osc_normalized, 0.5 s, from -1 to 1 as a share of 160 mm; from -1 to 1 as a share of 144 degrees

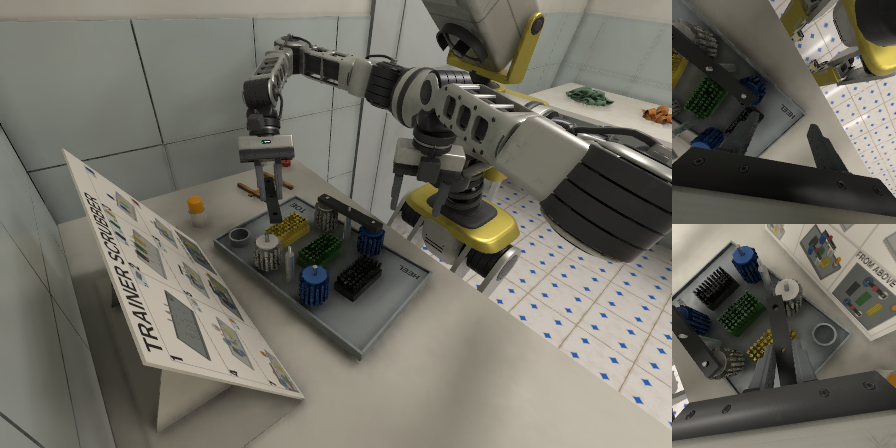R 389 -185 115, 22 54 -81, 93 -38 0, 23. L 210 50 161, 0 0 -100, -68 73 0, 68. Base. Camera 664 355 511, -51 -60 -61, -79 61 7

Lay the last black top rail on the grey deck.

[0.235, 0.725, 0.162, 0.001, 0.001, 0.187, 1.00, 0.000, 0.000, 0.000, 0.000, 0.000, 0.000, -0.24, 0.000, 0.000, 0.000]
